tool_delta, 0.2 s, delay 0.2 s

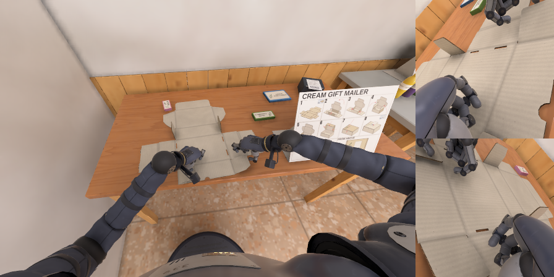R 157 564 359, -8 99 6, -82 -10 56, 31, tips 14 15 107, 16 78 108, 6 43 75, -10 40 66, -21 39 59. L -51 579 323, 5 100 9, -56 10 -82, 30, tips 15 -16 107, 16 -78 108, 6 -43 75, -10 -40 66, -22 -39 59. Base. Head -7 51. Camera 1370, 0 77 63, 100 0 0

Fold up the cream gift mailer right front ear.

R519525472500501500496t505503498i500500501m500500500l500500500 L502500514501501500502t507502500i500500500m500500500r500500500l500500500
